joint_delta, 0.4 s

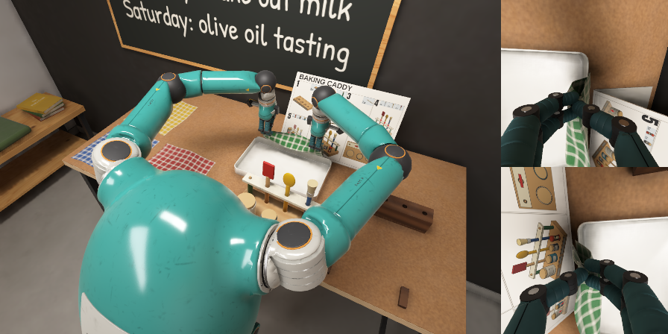R joints 107 46 -74 79 81 -82 -125, 630 -101 117, 24 1 -97, -97 -4 -24, 0, tips 0 -4 141, 12 8 145, -12 8 145. L joints 108 46 -75 80 -98 82 60, 625 97 117, 24 1 -97, 97 3 24, 0, tips 0 -7 141, 12 -15 144, -12 -15 145. Torso joints 419. Base. Camera -202 -295 828, 61 35 -71, 50 -87 0

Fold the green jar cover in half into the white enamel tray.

R477519503564512488538500t500519488i500483491m500483491 L480517500562514511536500t500483488i500515494m500519492 B500500500
